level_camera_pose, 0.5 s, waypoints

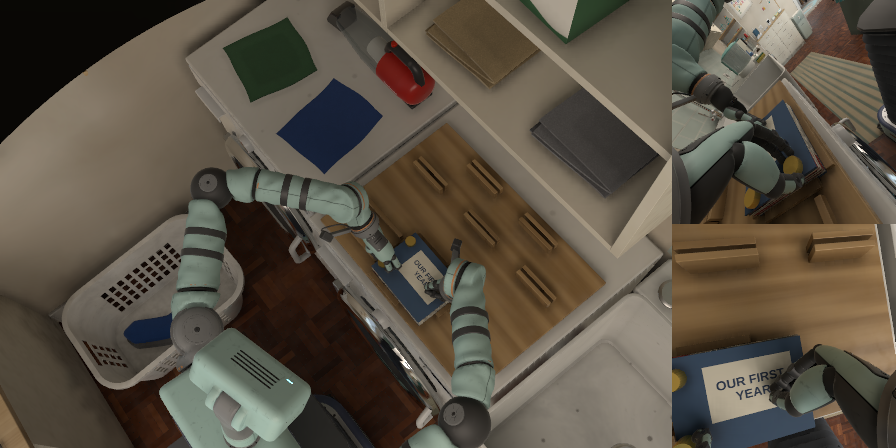R 1 1574 457, -73 62 28, 58 78 -22, 0, tips 13 32 103, 18 40 105, 4 36 103. L -103 1572 525, 0 100 1, -72 0 69, 24, tips 15 -21 104, 21 -57 105, 5 -58 105. Base. Camera 2485, -12 92 36, 99 13 0
R500894364427562528558578478000t500500500i500500500m500500500 L474893381500600501428500569024t500500500i500500500m500500500 B500500500

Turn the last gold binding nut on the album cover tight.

R500894364426561529557579478000t500503499i500498500m500504502 L474893381499600501403499476027t498502500i500498500m500498500 B499500500
